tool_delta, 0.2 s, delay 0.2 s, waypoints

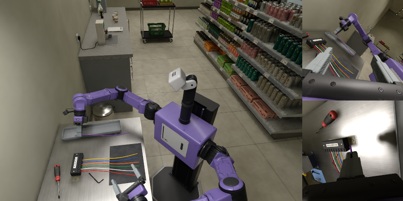R -426 909 773, -5 86 -50, -11 50 86, 3. L -103 773 432, -49 7 87, 79 -40 48, 94. Base. Camera 1044, 1 63 77, 100 -2 0

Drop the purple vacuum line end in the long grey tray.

R575570464498497499497 L500500500 B500500501
